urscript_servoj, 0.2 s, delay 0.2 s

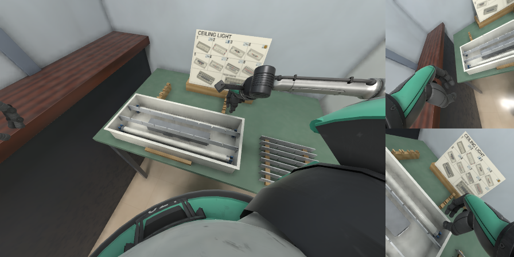R joints 75 92 -88 138 42 -69 79, 382 -330 204, 1 -1 -100, 92 -38 1, 15, tips 15 31 125, 24 62 125, 6 61 125, -10 41 66, -21 39 60. L joints 13 66 12 126 75 -87 11, 408 309 340, 0 0 -100, -94 35 0, 18, tips 15 -30 124, 24 -63 125, 6 -64 125, -10 -40 66, -21 -40 59. Torso joints 364. Base. Head -22 53. Camera 80 -28 593, 54 -23 -81, -38 -93 1
servoj([1.3042, 1.6100, -1.5398, 2.4004, 0.7263, -1.2042, 1.3840]) # right
rq_move(214) # right
set_thumb([0.015, 0.031, 0.125]) # right
set_index([0.024, 0.062, 0.125]) # right
set_middle([0.006, 0.061, 0.125]) # right
set_ring([-0.010, 0.041, 0.066]) # right
set_little([-0.021, 0.039, 0.060]) # right
servoj([0.2213, 1.1446, 0.2091, 2.2029, 1.3026, -1.5129, 0.1963]) # left
rq_move(207) # left
set_thumb([0.015, -0.030, 0.124]) # left
set_index([0.024, -0.063, 0.125]) # left
set_middle([0.006, -0.064, 0.125]) # left
set_ring([-0.010, -0.040, 0.066]) # left
set_little([-0.021, -0.040, 0.059]) # left
set_torso([0.364])
set_base([0.000, 0.000, 0.0000])
set_head([-0.3864, 0.9183])

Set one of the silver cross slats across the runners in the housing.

servoj([1.2748, 1.8640, -1.6793, 2.3571, 0.6230, -0.9556, 1.3630]) # right
set_middle([0.006, 0.062, 0.125]) # right
set_ring([-0.010, 0.041, 0.067]) # right
set_little([-0.021, 0.040, 0.060]) # right
servoj([0.2208, 1.1447, 0.2084, 2.2030, 1.3013, -1.5124, 0.1962]) # left
set_thumb([0.015, -0.030, 0.125]) # left
set_base([0.000, 0.000, 0.0002])
